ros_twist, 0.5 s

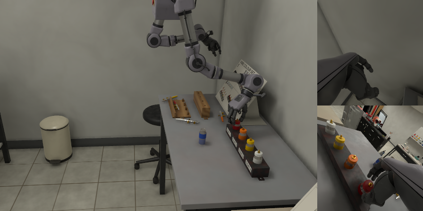R 321 -419 91, 0 0 -100, -89 -45 0, 45, tips 15 17 124, 23 76 125, 5 76 125, -11 40 65, -27 38 58. L 388 300 253, 36 -30 -88, -64 -77 0, 28, tips 15 -17 125, 23 -76 126, 5 -43 74, -11 -40 66, -27 -38 59. Base. Camera -218 -1799 826, 9 91 -42, 100 -9 1

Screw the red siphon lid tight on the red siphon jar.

right_twist: {linear: {x: 0.001, y: 0.000, z: -0.001}, angular: {x: 0.01, y: 0.01, z: 1.46}}
right_gripper: {position: 0.044}
right_thumb: {thumb_x: 0.001, thumb_y: 0.003, thumb_z: 0.000}
right_index: {index_x: 0.000, index_y: 0.000, index_z: 0.000}
right_middle: {middle_x: 0.000, middle_y: 0.000, middle_z: 0.000}
right_ring: {ring_x: 0.000, ring_y: 0.000, ring_z: 0.000}
right_little: {little_x: 0.000, little_y: 0.000, little_z: 0.000}
left_twist: {linear: {x: 0.000, y: 0.000, z: 0.000}, angular: {x: 0.00, y: 0.00, z: 0.00}}
left_gripper: {position: 0.028}
left_thumb: {thumb_x: 0.000, thumb_y: 0.000, thumb_z: 0.000}
left_index: {index_x: 0.000, index_y: 0.000, index_z: 0.000}
left_middle: {middle_x: 0.000, middle_y: 0.000, middle_z: 0.000}
left_ring: {ring_x: 0.000, ring_y: 0.000, ring_z: 0.000}
left_little: {little_x: 0.000, little_y: 0.000, little_z: 0.000}
cmd_vel: {linear: {x: 0.000, y: 0.000}, angular: {z: 0.000}}
